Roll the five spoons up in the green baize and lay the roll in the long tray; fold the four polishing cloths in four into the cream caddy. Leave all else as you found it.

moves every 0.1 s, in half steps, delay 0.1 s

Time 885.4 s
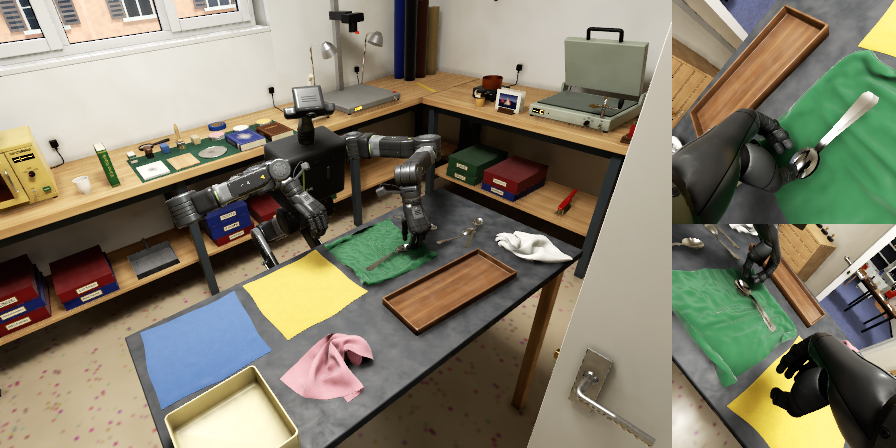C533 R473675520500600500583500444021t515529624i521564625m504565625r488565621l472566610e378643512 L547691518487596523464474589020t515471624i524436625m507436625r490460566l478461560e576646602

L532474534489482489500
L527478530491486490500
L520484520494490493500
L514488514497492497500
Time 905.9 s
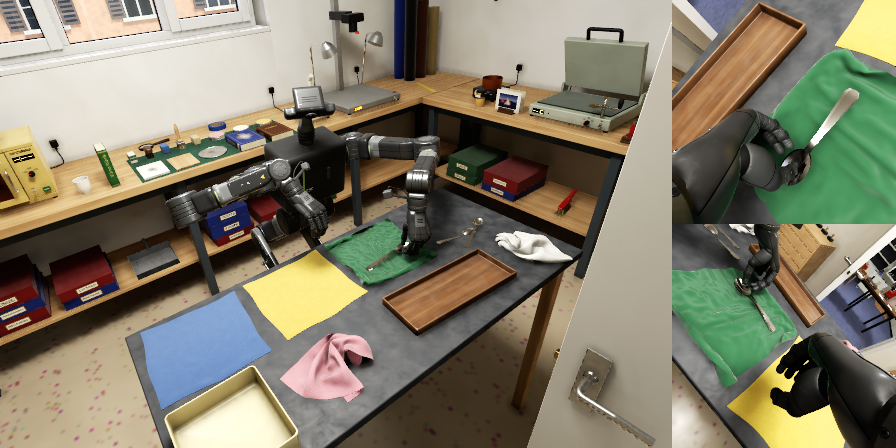C533 R473675520500600500583500444021t515529624i521564625m504565625r488565621l472566610e378643512 L544696517476592532481463591020t515471624i524436625m506436626r490460566l478461560e575648600

hold
hold
L501498503
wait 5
L501494503498500499500
L501492503
L501488503496500499500
L499486502495500496500
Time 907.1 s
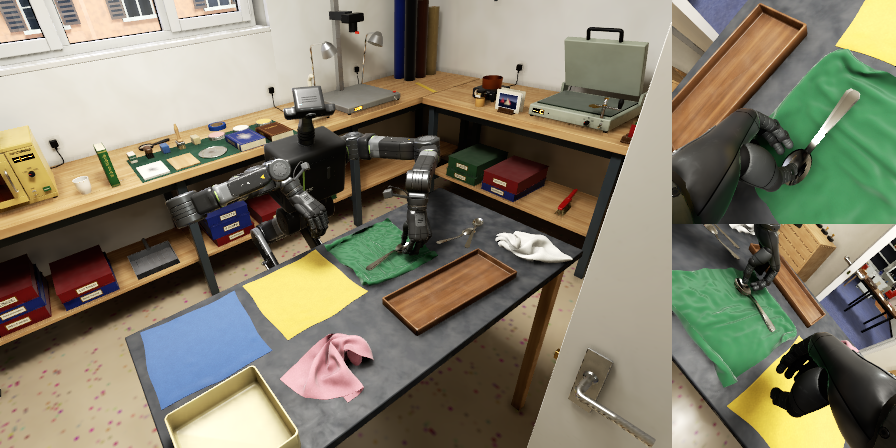C533 R473675520500600500583500444021t515529624i521564625m504565625r488565621l472566610e378643512 L544695517476592531481464591020t515471624i524436625m506436626r490460566l478461560e575648600

L499484502495502496500
L499484502495502496500
L501486503495500496500
L501488503
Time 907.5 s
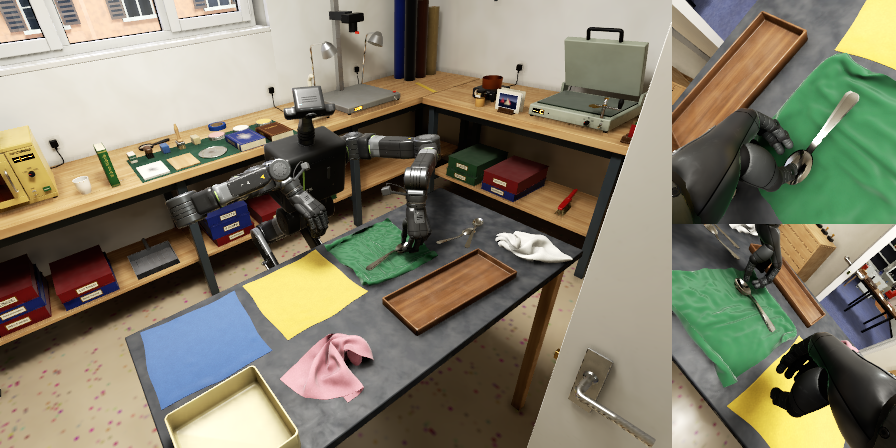C533 R473675520500600500583500444021t515529624i521564625m504565625r488565621l472566610e378643512 L544693517478593529481467592019t515471624i524436625m506436626r490460566l478461560e575646601

hold
hold
hold
hold
hold
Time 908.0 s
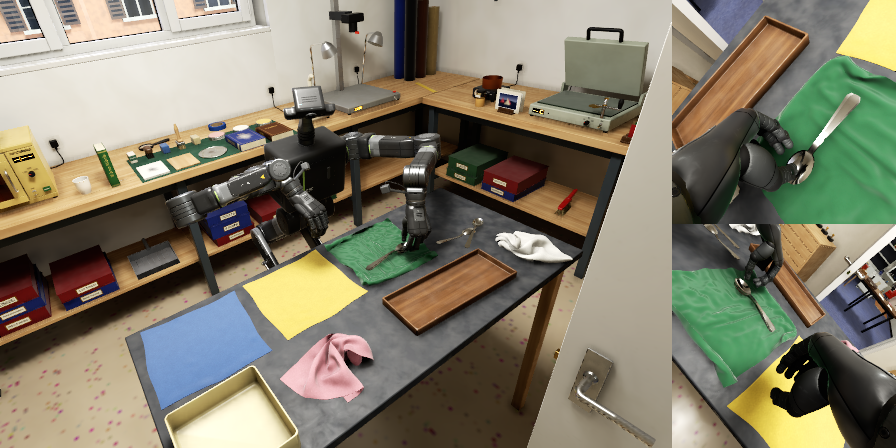C533 R473675520500600500583500444021t515529624i521564625m504565625r488565621l472566610e378643512 L544692517479594527480469593019t515471624i524436625m506436626r490460566l478461560e575646601

hold
hold
hold
hold
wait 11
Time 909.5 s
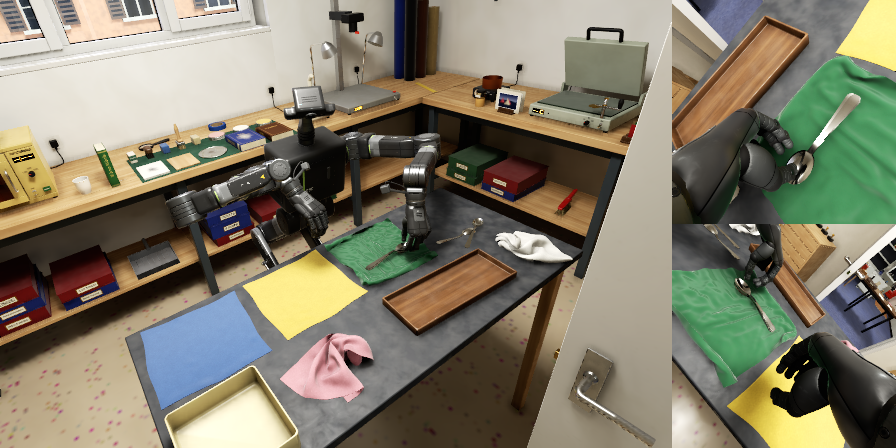C533 R473675520500600500583500444021t515529624i521564625m504565625r488565621l472566610e378643512 L544692517479594527480469593019t515471624i524436625m506436626r490460566l478461560e575646601

hold
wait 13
L503494503498498499500t500505500i500495501m500495500
L508488507495496496500t500511500i500489501m500489500
L518482513494490493500t500511500i500489500m500489500
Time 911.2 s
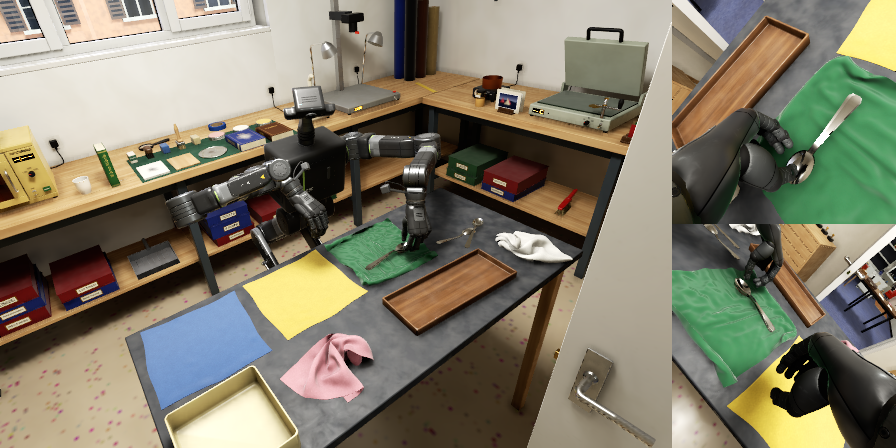C533 R473675520500600500583500444021t515529624i521564625m504565625r488565621l472566610e378643512 L544691517480594527479469593024t515473625i524434626m506434626r490460566l478461560e576646601

L529480519492484493500
L545482528490480492500
L561486538491478490500e525484552
L573490545493476491500
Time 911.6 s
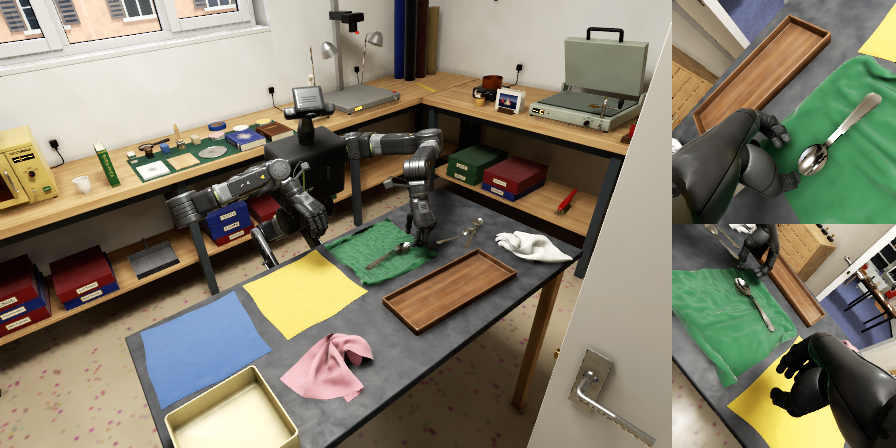C533 R472675520500600500583500444021t515529624i521564625m504565625r488565621l472566610e378643512 L551688520482597519468476592042t515482624i524424625m506424626r490460566l478461560e579644607

L580494549495476492500
L585498551495476492500
L585498551495476492500
L585498551497474492500
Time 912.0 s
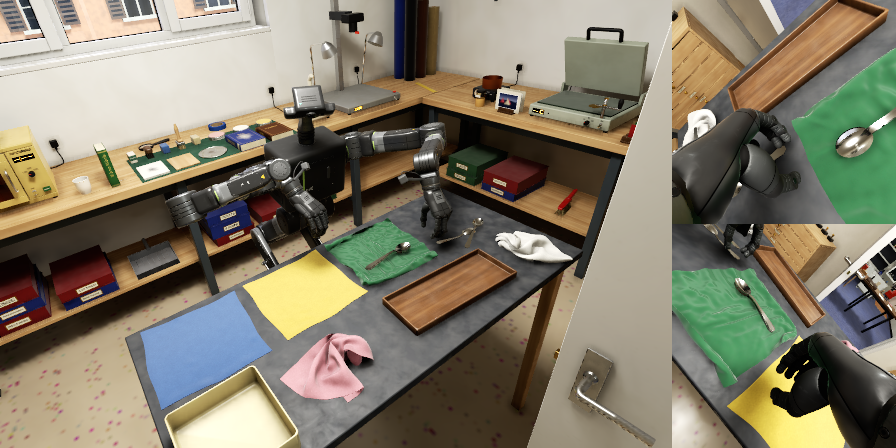C533 R473675520500600500583500444021t515529624i521564625m504565625r488565621l472566610e377643512 L567687529485598512452482586043t515482624i524424625m506424626r490460566l478461560e584642619

L583498551497474490500e515498557
L583498551497476490500e512496554
L582498550497476490500e510500548
L580500549497476490500e508506546
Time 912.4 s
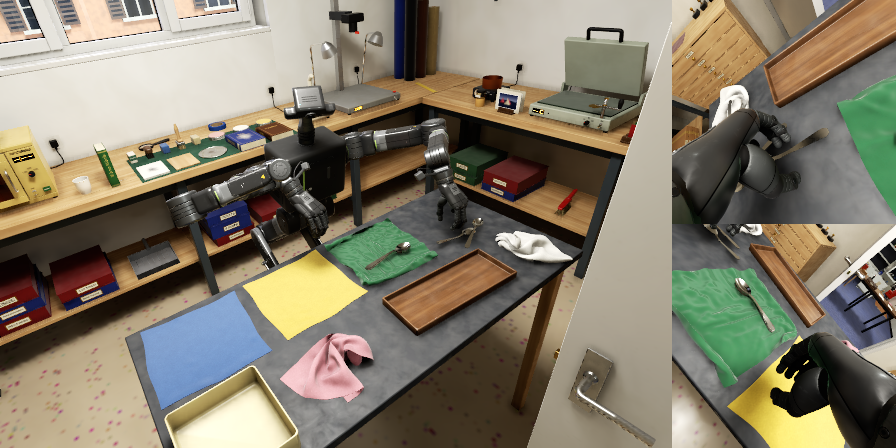C533 R473675520500600500583500444021t515529624i521564625m504565625r488565621l472566610e378643512 L584688538490599507437488577043t515482624i524424625m506424626r490460566l478461560e588643631

L575502545497478490500e506504541
L566506540498480493500
L558508533498482495500
L550512527500484496500
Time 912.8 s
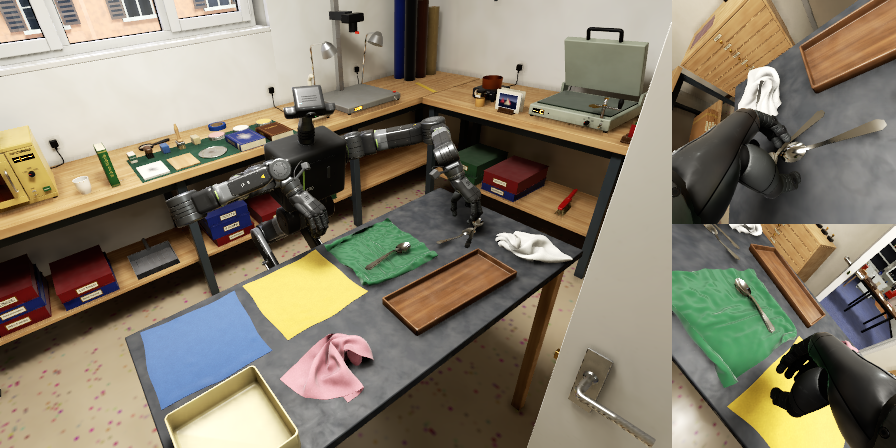C533 R473675520500600500583500444021t515529624i521564625m504565625r488565621l472566610e377643512 L599688546494600505426492566043t515482624i524424625m506424626r490460566l478461560e589644639

L544514525500486496500
L541514522499486497500
L539514521497486497500
L535514520499488497500
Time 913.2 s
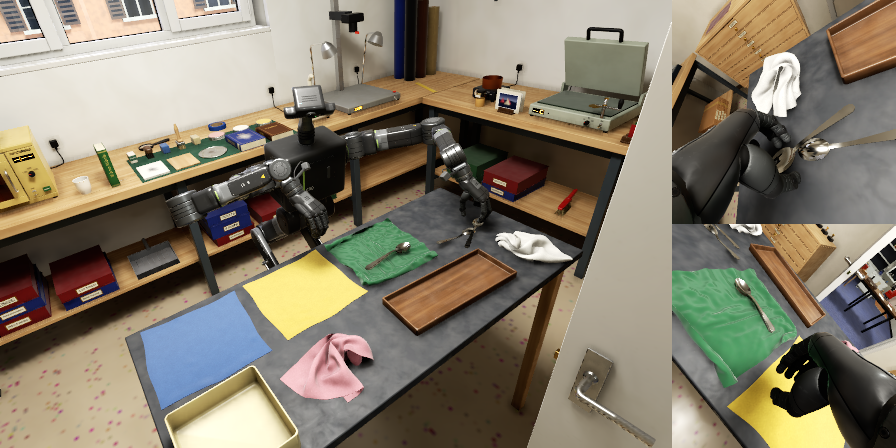C533 R473675520500600500583500444021t515529624i521564625m504565625r488565621l472566610e378643512 L608692551495600503419494559043t515482624i524424625m506424626r490460566l478461560e590646643

L530514518499490497500
L521508512499492497500
L512504509
L505500504500498500500
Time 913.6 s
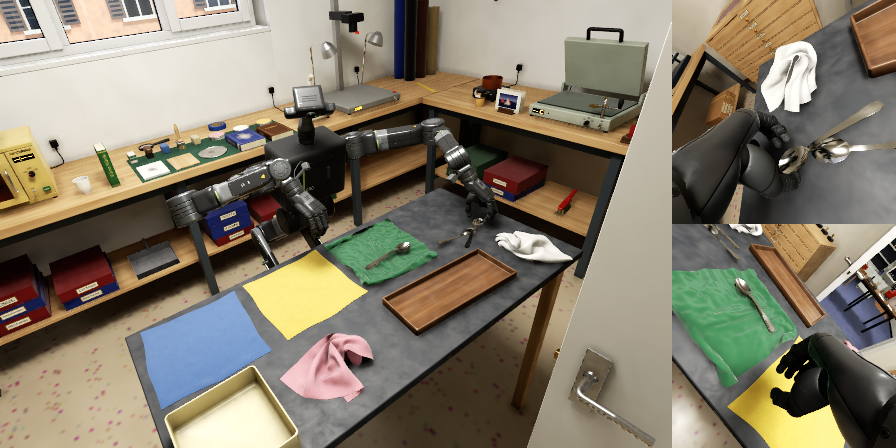C533 R473675520500600500583500444021t515529624i521564625m504565625r488565621l472566610e378643512 L614694554497600502415496553043t515482624i524424625m506424626r490460566l478461560e590648645

hold
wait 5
L497496501
hold
hold
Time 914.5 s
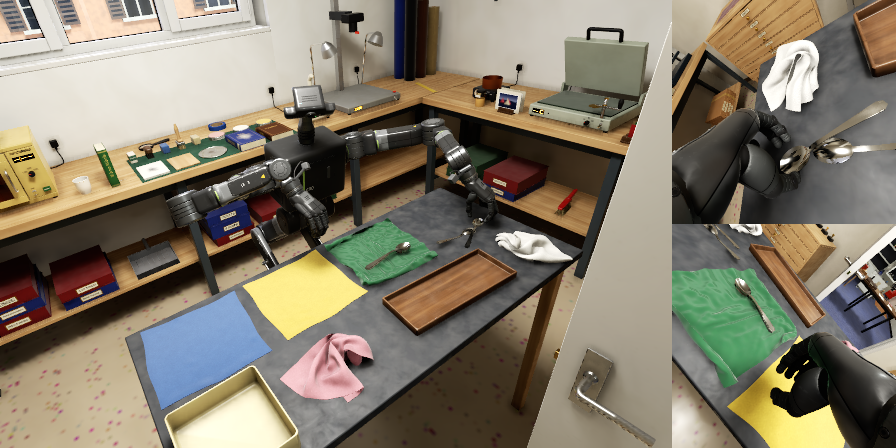C533 R473675520500600500583500444021t515529624i521564625m504565625r488565621l472566610e378643512 L614695554497600502415496553043t515482624i524424625m506424626r490460566l478461560e590648646

L498498499
hold
hold
hold
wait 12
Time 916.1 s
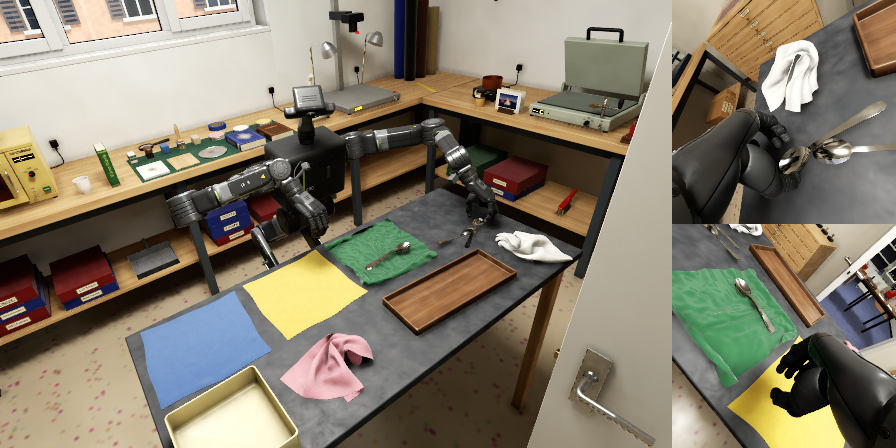C533 R473675520500600500583500444021t515529624i521564625m504565625r488565621l472566610e378643512 L614695554497600502415496553043t515482624i524424625m506424626r490460566l478461560e590648645

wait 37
L499500502
L497504501
L497508501
L497510501500498500500
L497510501
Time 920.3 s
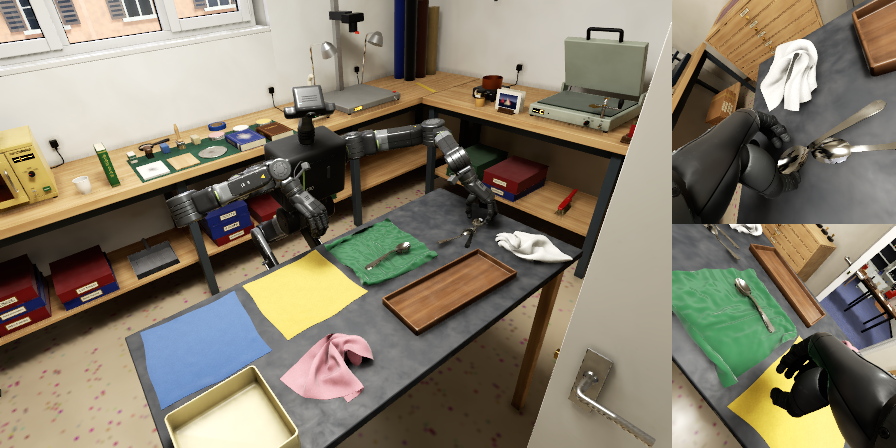C533 R473675520500600500583500444021t515529624i521564625m504565625r488565621l472566610e378643512 L614696554496600502415496553043t515482624i524424625m506424626r490460566l478461560e590648645

L497512501
L497512501
L497510501
L499508502500498500500
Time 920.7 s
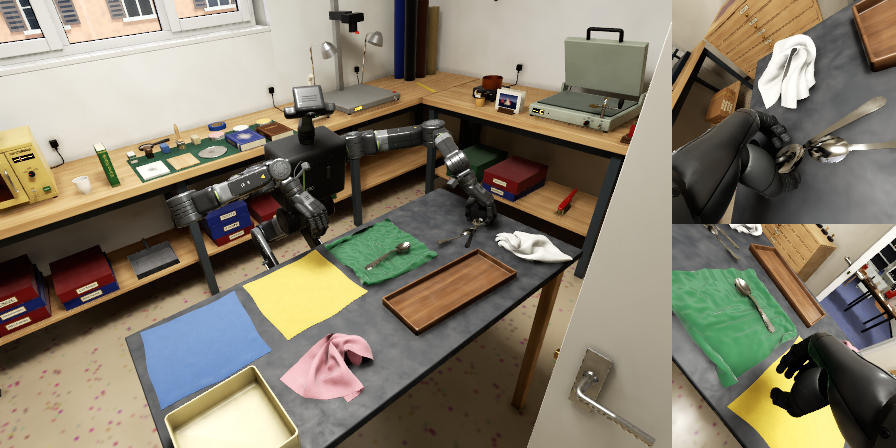C533 R473675520500600500583500444021t515529624i521564625m504565625r488565621l472566610e378643512 L614699553496600502415496552043t515482624i524424625m506424626r490460566l478461560e590649645

hold
L500502500e500494496
L498500499
hold
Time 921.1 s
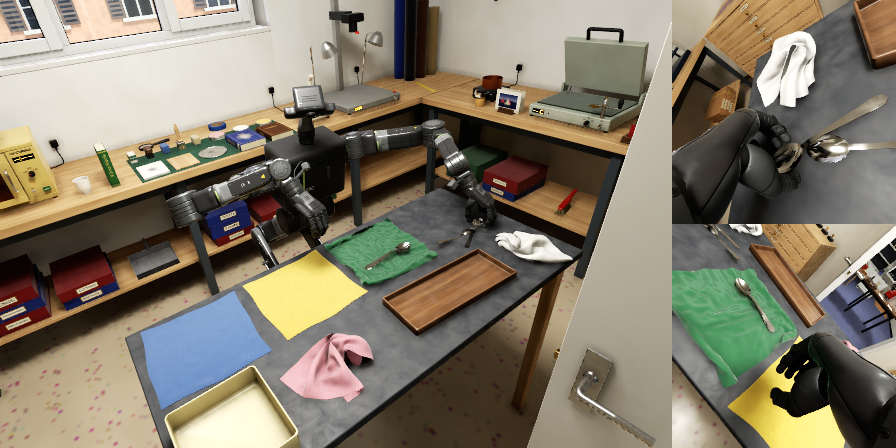C533 R473675520500600500583500444021t515529624i521564625m504565625r488565621l472566610e378643512 L614700553496600502414496551043t515482624i524424625m506424625r490460566l478461560e590649645

hold
hold
Lm501500500
hold
hold
hold
Lm500499500
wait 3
Lt500499500
Lt500495500i500505500m500505500
hold
Lt500495500
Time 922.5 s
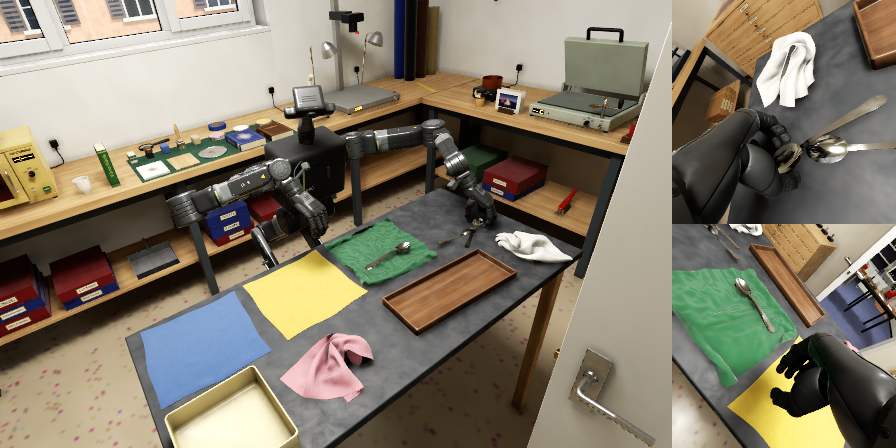C533 R473675520500600500583500444021t515529624i521564625m504565625r488565621l472566610e378643512 L614700553496600502414496551039t515480625i524426625m507426625r490460566l478461560e590649645

Lt500495500i500505500m500505500
Lt501500500m499500500
Lt500501500i500505500
Lt501493498i499501499m500503499r500500499
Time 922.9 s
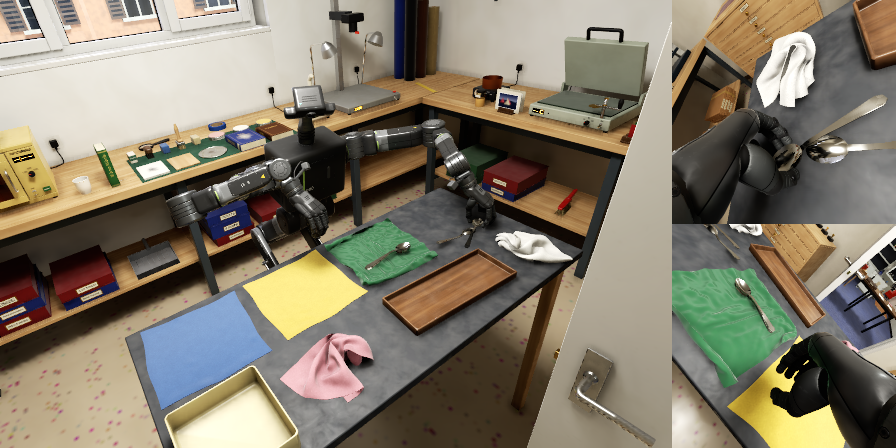C533 R473675520500600500583500444021t515529624i521564625m504565625r488565621l472566610e378643512 L614700553496600502414496551033t515478625i524431625m506429625r490460566l478461560e590649645

Lt501485497i499504499m500506498r500500497l501500497
Li499503499
Lt500490498m500505499r500500497
Lt500489498i499505499m500506499r500500497l501500498
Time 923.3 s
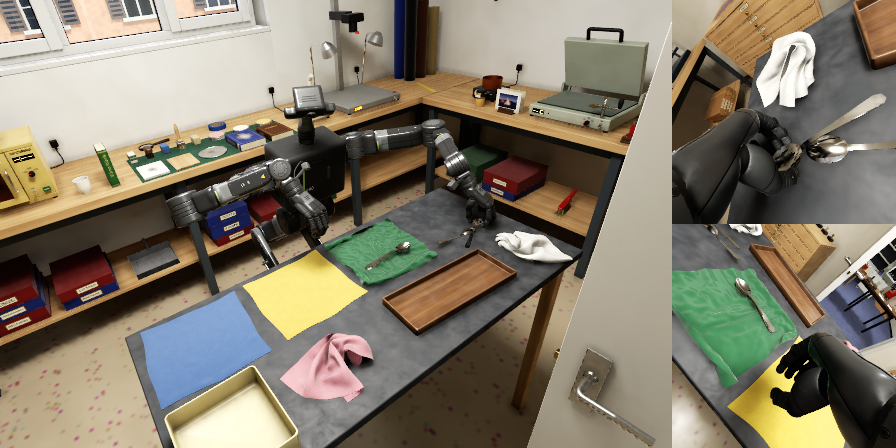C533 R473675520500600500583500444021t515529624i521564625m504565625r488565621l472566610e378643512 L614700553496600502414496551031t515476624i524431625m506430625r490460564l479461557e590649645

L499498502t500492498i500505499m500505499r500500497l501500498
Lt500496500i500503500m500502500r500500497l500500498
Lt500501500i500501500l500500498
Lt500501501i500501501m500501501r500499498l500499499
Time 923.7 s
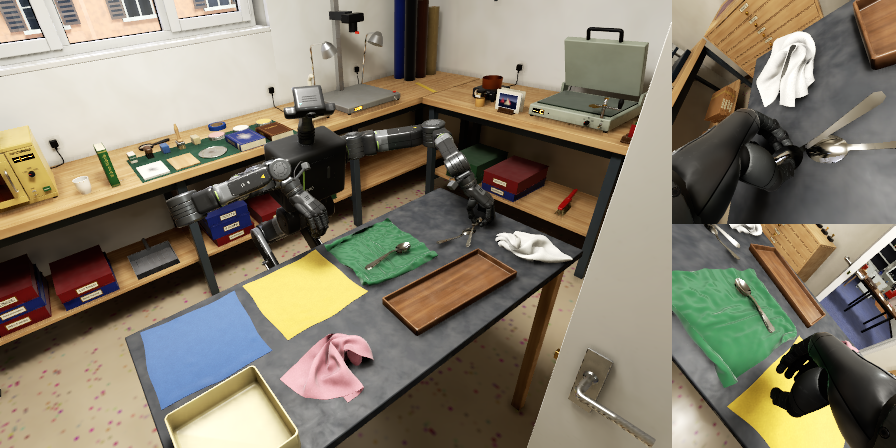C533 R473675520500600500583500444021t515529624i521564625m504565625r488565621l472566610e378643512 L614700553496600502414496551011t516463622i523437624m506437624r490460561l479461555e590649645

Lt500499500i500502500m500503500l500499499
Lt501496499i500503499r500498499
Lt501494499i500504499m500504499
Lt501494499i500504499m500504499
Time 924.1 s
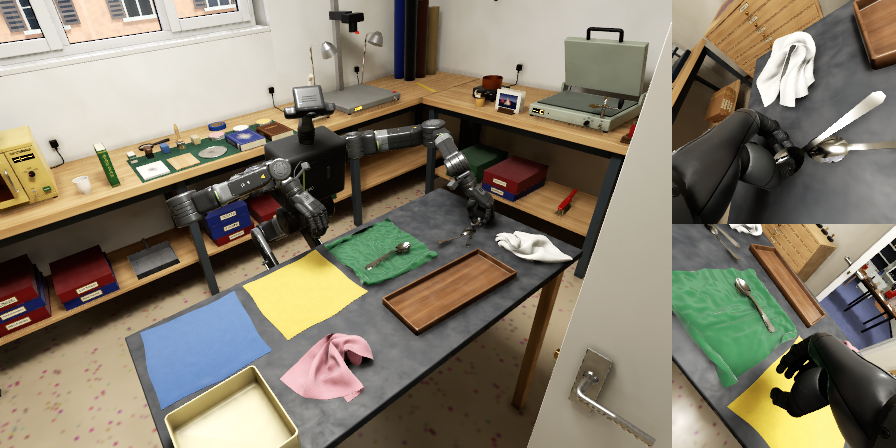C533 R473675520500600500583500444021t515529624i521564625m504565625r488565621l472566610e378643512 L614700553496600502414496551009t516463622i523439624m506438624r490459559l479460554e590649645

Lt500495499r500499499l500500499
Lt499506503i501499502m500501502r500501507l500501506
Lt499504503i501495502m500497502
Lt500502501i500498500m500499500
